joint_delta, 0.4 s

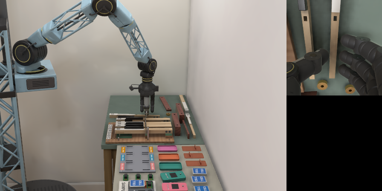R joints 37 53 35 109 -49 33 -39, 678 -98 52, 2 5 -100, 37 93 5, 16, tips 0 -21 176, 30 19 178, 0 19 178, -30 19 178. Torso joints 581. Camera 5 -2009 833, 30 90 -32, 95 -32 0

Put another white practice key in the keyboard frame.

R486519479495486480511501t500500500i500501500m500500500r500500500
